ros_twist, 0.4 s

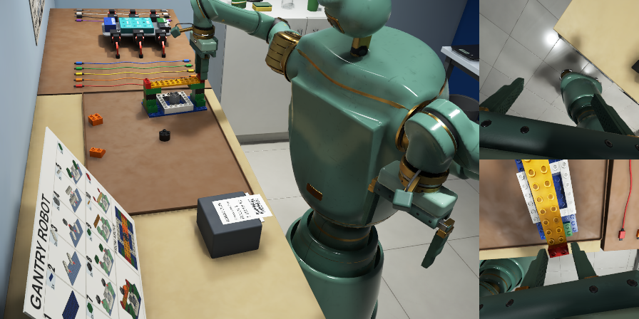R 198 -525 936, 0 0 -100, -19 -98 0, 39. L 360 355 1038, 0 0 -100, 9 -100 0, 110. Base. Camera 943 635 1563, -52 -64 -57, -81 58 9

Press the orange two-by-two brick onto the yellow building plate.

right_twist: {linear: {x: 0.121, y: -0.011, z: 0.043}, angular: {x: 0.01, y: -0.01, z: 0.09}}
right_gripper: {position: 0.048}
left_twist: {linear: {x: 0.000, y: 0.000, z: 0.000}, angular: {x: 0.00, y: 0.00, z: 0.00}}
left_gripper: {position: 0.110}
cmd_vel: {linear: {x: 0.000, y: 0.000}, angular: {z: 0.000}}
